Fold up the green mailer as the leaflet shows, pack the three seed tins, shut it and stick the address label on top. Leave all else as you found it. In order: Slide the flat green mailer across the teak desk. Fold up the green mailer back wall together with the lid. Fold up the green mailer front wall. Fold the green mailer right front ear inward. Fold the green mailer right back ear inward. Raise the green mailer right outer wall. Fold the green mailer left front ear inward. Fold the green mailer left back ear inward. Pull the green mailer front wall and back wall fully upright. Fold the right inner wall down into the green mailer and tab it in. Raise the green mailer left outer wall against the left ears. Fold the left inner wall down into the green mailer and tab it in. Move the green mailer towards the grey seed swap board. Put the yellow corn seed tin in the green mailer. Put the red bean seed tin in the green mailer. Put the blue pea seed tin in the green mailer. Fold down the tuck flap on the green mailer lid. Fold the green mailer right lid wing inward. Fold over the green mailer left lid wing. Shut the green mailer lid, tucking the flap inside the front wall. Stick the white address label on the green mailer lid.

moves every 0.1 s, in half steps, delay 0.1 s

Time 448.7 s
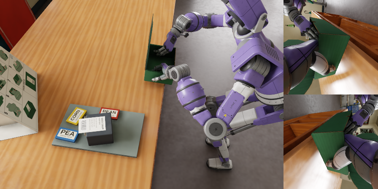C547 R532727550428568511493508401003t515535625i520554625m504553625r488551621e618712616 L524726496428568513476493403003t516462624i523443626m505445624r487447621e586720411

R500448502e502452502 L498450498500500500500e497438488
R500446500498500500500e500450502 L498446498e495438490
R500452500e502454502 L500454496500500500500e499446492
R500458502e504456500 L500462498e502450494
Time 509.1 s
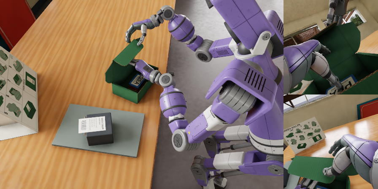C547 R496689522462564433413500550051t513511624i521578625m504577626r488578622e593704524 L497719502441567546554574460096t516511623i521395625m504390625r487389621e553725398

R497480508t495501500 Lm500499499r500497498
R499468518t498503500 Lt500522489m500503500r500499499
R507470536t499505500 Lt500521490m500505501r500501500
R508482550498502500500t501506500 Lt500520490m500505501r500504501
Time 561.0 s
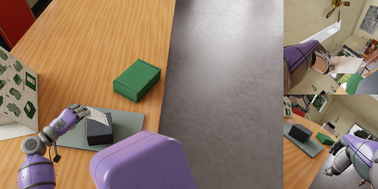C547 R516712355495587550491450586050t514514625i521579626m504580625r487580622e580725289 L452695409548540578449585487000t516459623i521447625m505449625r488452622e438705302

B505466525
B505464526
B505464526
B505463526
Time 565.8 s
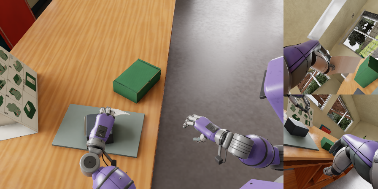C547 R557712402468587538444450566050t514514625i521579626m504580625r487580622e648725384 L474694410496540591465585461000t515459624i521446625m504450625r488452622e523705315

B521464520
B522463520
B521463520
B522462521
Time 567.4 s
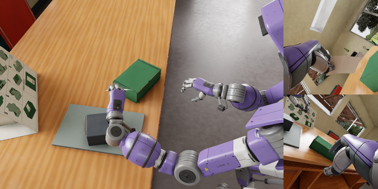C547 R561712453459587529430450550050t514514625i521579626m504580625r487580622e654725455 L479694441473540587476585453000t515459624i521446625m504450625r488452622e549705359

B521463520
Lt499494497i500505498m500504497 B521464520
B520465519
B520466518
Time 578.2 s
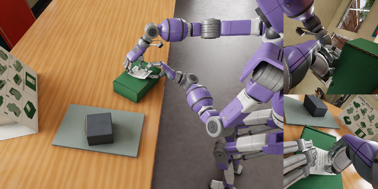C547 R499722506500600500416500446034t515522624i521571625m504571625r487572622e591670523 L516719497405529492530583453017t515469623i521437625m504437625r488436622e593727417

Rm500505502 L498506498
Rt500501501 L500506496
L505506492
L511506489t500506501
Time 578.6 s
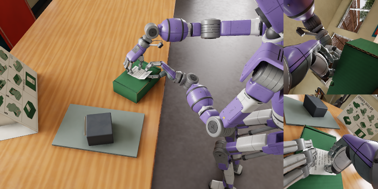C547 R499722506500600500416500446033t516523625i521571625m504571625r487572622e591670523 L517719496405529492530583453021t512474625i521437625m504437625r488436622e594727416

Rm500505503 L515506487t502504500
Rt499500500 L517504485t502502500
L526502480t503502500e512502475
Rt499500499m500506502 L536496471t501502501e517502467
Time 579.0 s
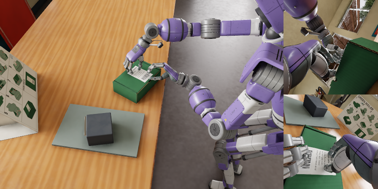C547 R499722506500600500416500446033t516523625i521571626m504570625r487572622e591670523 L520719494405529492530583453022t514474625i521437625m504437625r488436622e596727414

Rm500508503 L527484456t498504501e514498453
Rt499502499 L499472440t499497500
Ri499504501 L474462426t500494499
Rt500499500m500509502 L461456417
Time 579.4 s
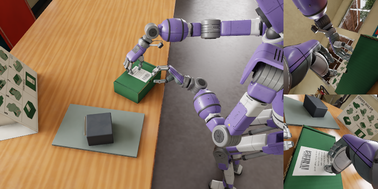C547 R499722505499600500416499446032t515523624i521571626m504569625r487572622e591671523 L523714482405530492530583453022t515474625i521437625m504437625r488436622e597725400

Rt500499500 L455452411e478464422
Rm499510502 L458456423e476462430
L474474452e487474457
L489492485
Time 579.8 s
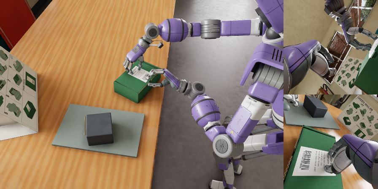C547 R499722505499600500416499446034t515522624i521571626m504571625r487572622e591671523 L516705466405530492530583453018t515470624i521437625m504437625r488436622e593719387

hold
hold
Ri500504500
Rm500507503
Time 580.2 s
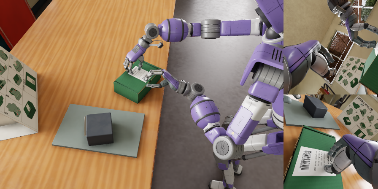C547 R499722505499600500416499446035t515522624i521571625m504572625r487572622e591671523 L515704464405529491530583453018t515470624i521437625m504437625r488436622e593718385

Rm500506503 L496504500
L494508500
Rt500503500i500500501m500502501
Rt501508499i500496500m500499500 L494504500
Rt501513498i500494499m500497500
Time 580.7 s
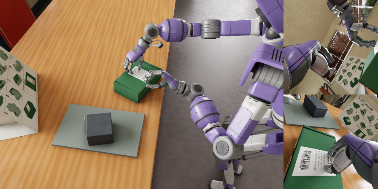C547 R499722505499600500416499446034t515523624i521571625m504572625r487572622e591671523 L514704464405529491530583453018t515470624i521437625m504437625r488436622e593718385

Rt501509498
R506522506t500501500i500497500
R507510508t499490502i500502501m500502501
R509500507504498494500i500503501
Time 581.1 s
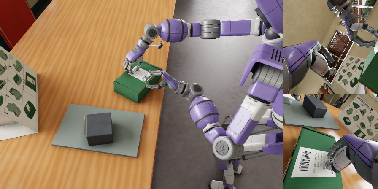C547 R499722505500600500416500446026t516529623i521571625m504570625r487572622e591671523 L514705464405530491530583453018t515470624i521437625m504437625r488436622e593718385

R506498506m500502501e502492506
Re502494506
R502500502500500500500
Ri500499500
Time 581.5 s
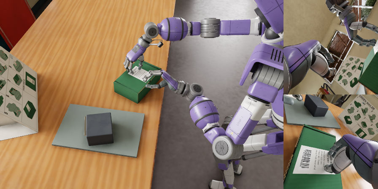C547 R500722506501600501416502445034t515523625i521572626m504572625r487572622e591670524 L514705464405530491530583453018t515470624i521437625m504437625r488436622e593718385

hold
R502498498m500499500 L500500500
R511492491500498500500 L504498500
R525490486e518510549 L506496500
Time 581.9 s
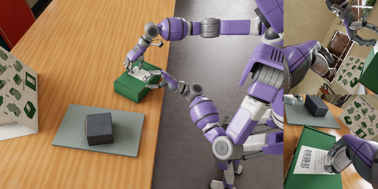C547 R501721505501600501417501445034t515523625i521571626m504571626r487572622e592671527 L514704464405530491530583453018t515470624i521437625m504437625r488436622e593718385

R536496479
R536506477
R523514484
R506514496
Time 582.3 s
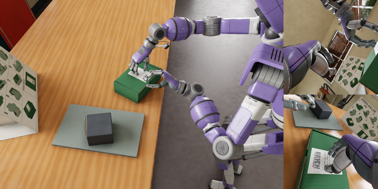C547 R507722501501600501417501444034t515523625i521571626m504571625r487572622e597675536 L514704464405530492530583453018t515470624i521437625m504437625r488436622e593718385

R500516500
hold
R500496502
R508486497i500501500m500501500
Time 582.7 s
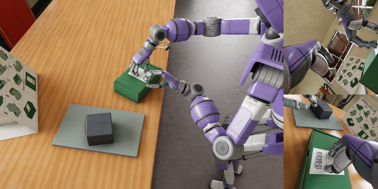C547 R507722501501600501417501444033t515523625i521571626m504571625r487572622e597675536 L514704464405530491530583453018t515470624i521437625m504437625r488436622e593718385

R532488479
R548500470
R532510479
R509514493
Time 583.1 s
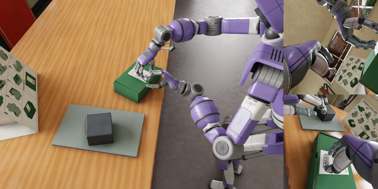C547 R514721497501600501417501444034t515523625i521571625m504571625r487572622e600677541 L514704464405529492530583453018t515470624i521437625m504437625r488436622e593718385

R500516498
R498514500
hold
R500512502
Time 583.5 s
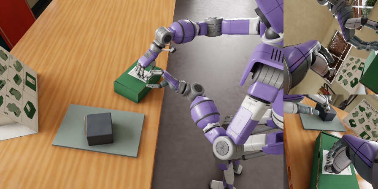C547 R514723496500600500417500444033t515523625i521570625m504570624r487572622e601678541 L514704464405529491530583453018t515470624i521437625m504437625r488436622e593718385

Rm500502501
hold
Ri500502501
Rm499503502
L500500500
Ri500503501 L502498500
hold
Rm500504502
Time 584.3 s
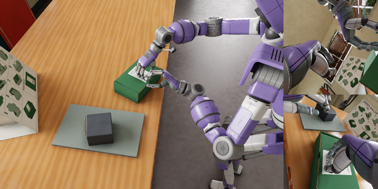C547 R514723496500600500417500444033t515523625i521570625m504570625r487572622e601678541 L515704464405529491530583453018t515470624i521437625m504437625r488436622e593718385

hold
Ri501504501 Lt500501500i500498500m500498500r500498500
R500500502m500504502 L496496494t500507500i500492500m500492500r500492500
R500480502m500505502e494480504 L493486485t500512500i500487500m500487500r500489500
R515456517i500502500m500504501 L494480480t500511500r500489500
R541440537i500499499m500499499 L496480480
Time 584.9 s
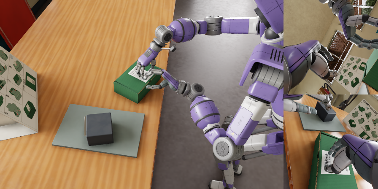C547 R516718497501600501417501444037t515523625i522574626m504575627r487572622e601675544 L514701461405530492530583453040t515481624i521425625m504425625r488425622e592717383

R558434554i499498499m500497499 L496480480
R563434557m500497499 L494478480
R563434557i500499500 L494478478
R563434557 L494480478
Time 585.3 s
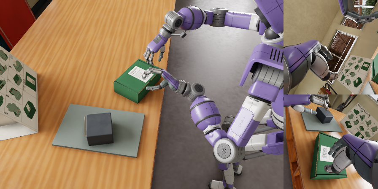C547 R529704509500600501417501445034t515522625i521572625m504572626r487572622e611671558 L513697457405530492530583453044t515483624i521424625m504424625r488423622e591713378

R563432557e551468556 L494480478
R561436555 L494480480
R543452541 L497486486
R517480517 L500494494
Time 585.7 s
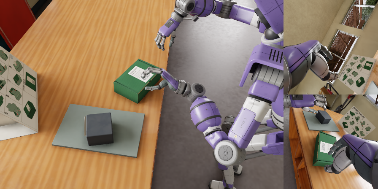C547 R540692519500600501417501445034t515522625i521571626m504571626r487572622e620667567 L512693453405530492530583453044t515483624i521424625m504424625r488423622e590711375

hold
hold
R500500500
hold
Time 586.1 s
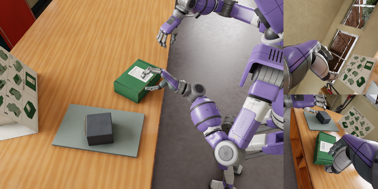C547 R542691520501600501417501444034t515522625i521571626m504571626r487572622e621666568 L512693452405530491530583453044t515483624i521424625m504424625r488423622e590710374

hold
hold
hold
hold
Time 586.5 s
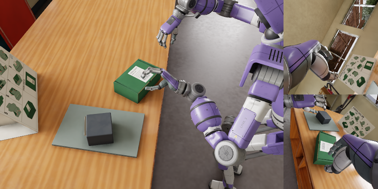C547 R542691520501600501417501444034t515522625i521571626m504571626r487572622e621666568 L512693453405530491530583453044t515483624i521424625m504424625r488423622e590710374

hold
hold
hold
hold
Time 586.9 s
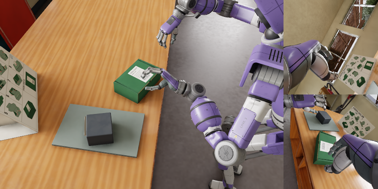C547 R542691520501600501417501444034t515522625i521571626m504571626r487572622e621666568 L512693453405530491530583453044t515483624i521424625m504424625r488423622e590710374

done
